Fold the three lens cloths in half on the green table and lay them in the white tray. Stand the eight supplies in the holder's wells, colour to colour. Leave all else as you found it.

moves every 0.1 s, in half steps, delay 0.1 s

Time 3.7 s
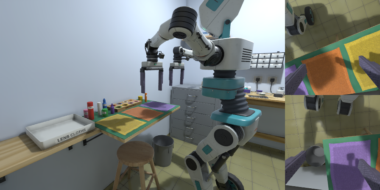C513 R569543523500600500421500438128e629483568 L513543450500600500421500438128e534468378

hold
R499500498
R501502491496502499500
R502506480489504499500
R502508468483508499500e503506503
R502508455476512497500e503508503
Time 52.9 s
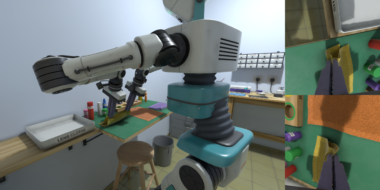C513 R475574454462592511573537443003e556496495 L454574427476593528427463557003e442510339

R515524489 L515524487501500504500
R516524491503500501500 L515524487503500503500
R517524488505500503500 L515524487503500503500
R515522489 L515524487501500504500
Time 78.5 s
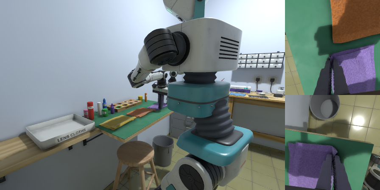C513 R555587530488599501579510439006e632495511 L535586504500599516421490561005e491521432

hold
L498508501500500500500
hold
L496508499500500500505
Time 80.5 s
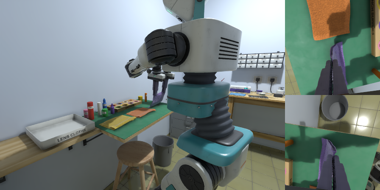C513 R544559538484599503578514439003e626487513 L523559511496598518422486561004e487506435

R478460490501506504500 L473460494503506503500
R477462482499506504500 L471462488501508502500
R478464478499508504500 L470464486501508502500
R480468477499508504500 L470468484501508502500
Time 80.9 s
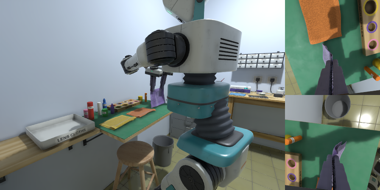C513 R540552535482598504575517436003e625484513 L518552509496598520425484564004e482503434

R486480483499506503500 L480480490501506502500
hold
L500500500
hold
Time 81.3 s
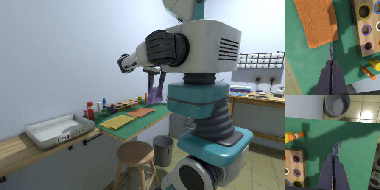C513 R538548532480598504572517433003e624482513 L514548507495598521428483567004e478502432

hold
hold
hold
hold
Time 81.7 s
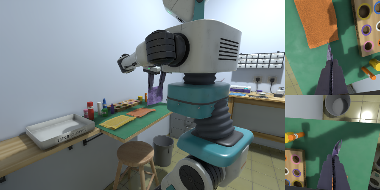C513 R538548532480598504572517433003e624482513 L514548507495598521428483567004e478502433

hold
hold
hold
hold
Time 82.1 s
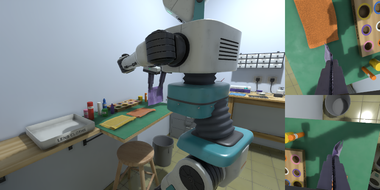C513 R538548532480598504572517433003e624482513 L514548507495598521428483567004e478502433

R493498492500502500500 L492500494500504500500
R486496483501504502500 L483498487500506500500
R478494471501508502500 L472496478500508500500
R473494460499512503500 L463494470500510500500
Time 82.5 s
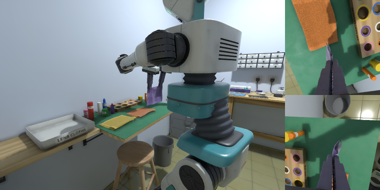C513 R536548530480598505571518431003e624482513 L512548505496598521430482569004e476502431

R466492452499512503500 L457492463498512501500
R462492447499514503500e472484503 L451492459499514503500
R461492445499514503500 L449492458499516503500
R461492443499514503500 L449492460501516502500
